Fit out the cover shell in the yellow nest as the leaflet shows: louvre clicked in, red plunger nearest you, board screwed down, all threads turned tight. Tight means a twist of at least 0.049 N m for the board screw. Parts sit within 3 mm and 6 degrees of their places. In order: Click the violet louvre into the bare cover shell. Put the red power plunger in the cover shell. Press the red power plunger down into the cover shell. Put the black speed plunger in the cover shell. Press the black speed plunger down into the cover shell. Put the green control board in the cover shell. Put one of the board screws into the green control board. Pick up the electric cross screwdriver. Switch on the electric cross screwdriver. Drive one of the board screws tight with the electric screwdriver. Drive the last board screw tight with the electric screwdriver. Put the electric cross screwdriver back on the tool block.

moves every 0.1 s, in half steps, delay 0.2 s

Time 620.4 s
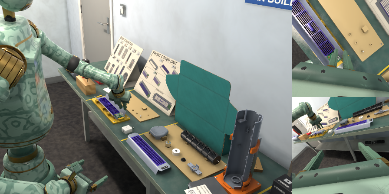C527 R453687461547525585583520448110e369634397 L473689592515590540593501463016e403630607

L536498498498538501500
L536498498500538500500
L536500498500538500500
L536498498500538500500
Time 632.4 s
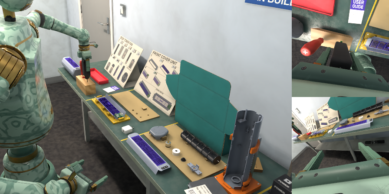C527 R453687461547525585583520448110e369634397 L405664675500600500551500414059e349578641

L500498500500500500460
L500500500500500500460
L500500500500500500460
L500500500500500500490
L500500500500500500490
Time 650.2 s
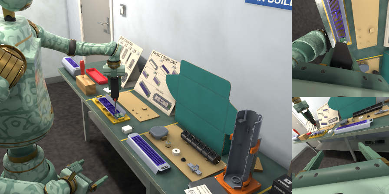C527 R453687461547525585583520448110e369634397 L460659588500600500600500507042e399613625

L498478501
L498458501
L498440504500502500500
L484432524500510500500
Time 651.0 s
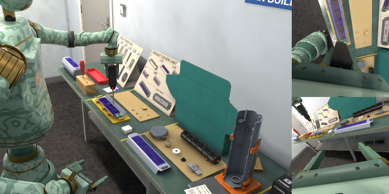C527 R453687461547525585583520448110e369634397 L453642600500600500600500496042e393602633

L438498592501534502500
L438498592501534502500
L438498592500536500500
L438498592500536500500
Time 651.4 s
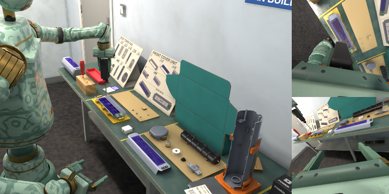C527 R453687461547525585583520448110e369634397 L440642620500600499595500469042e373598639

L438496592502534499500
L438496592503534501500
L438496592503536501500
L438498592500538500500
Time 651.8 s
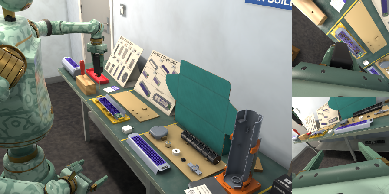C527 R453687461547525585583520448110e369634397 L429642638500600499586500449042e357587642

L437498590500536500500
L437496590503536501500
L441494588503536501500
L444496582500532500500
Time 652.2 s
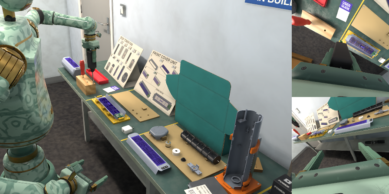C527 R453687461547525585583520448110e369634397 L416642658500600499569499428042e348572641

L451498571500528500500
L466504548501520502500
L480508528501512502500
L491504512
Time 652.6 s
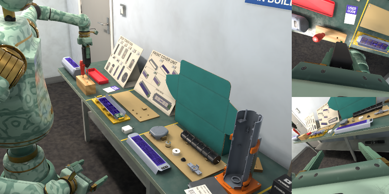C527 R453687461547525585583520448110e369634397 L406643673500600499553499415042e345568640

hold
hold
hold
hold
hold
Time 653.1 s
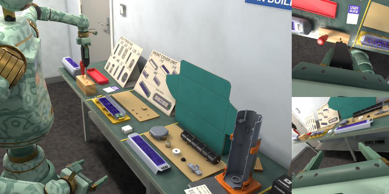C527 R453687461547525585583520448110e369634397 L405643675499600499551499414042e346569640

L501498497
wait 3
L502508499
L503522498
L502530499
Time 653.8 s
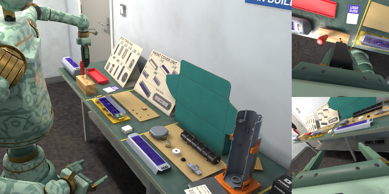C527 R453687461547525585583520448110e369634397 L405644675499600499551499414042e346569640

L500532500
L500542500
L501550497
L501548497
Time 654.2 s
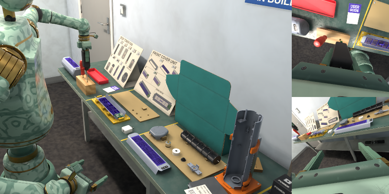C527 R453687461547525585583520448110e369634397 L406651675499600499551499414042e347573641

L499542498
L499530498
L499520498
hold
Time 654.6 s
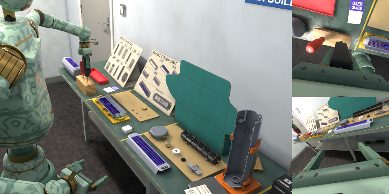C527 R453687461547525585583520448110e369634397 L406663675499600499551500414042e349578641

L502500499
hold
hold
hold
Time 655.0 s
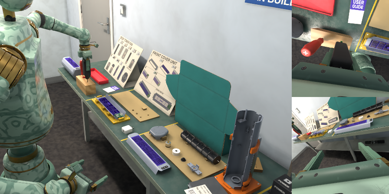C527 R453687461547525585583520448110e369634397 L406664675499600499551500414042e350579641

L499498498499500498518
hold
hold
hold
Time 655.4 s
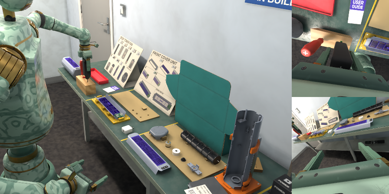C527 R453687461547525585583520448110e369634397 L406664675500600499551499414060e349579641

L500492500
L500474500
L500450500
L500428500
L505416492502500499500
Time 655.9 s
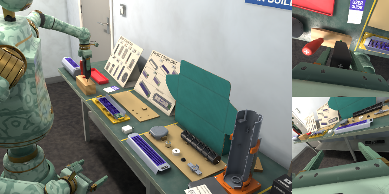C527 R453687461547525585583520448110e369634397 L406660675500600499551499414060e348576641

L512412481503500494500
L523430461508500486500
L538460438515502477500
L545484427517502474500
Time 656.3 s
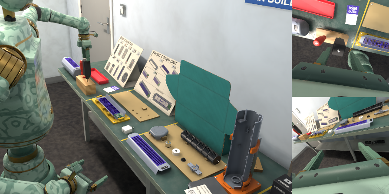C527 R453687461547525585583520448110e369634397 L408641670505600503551500414060e344565639

L543492431514502473500
L533496446511500480500
L524498462507500484500
L515498477504502491500
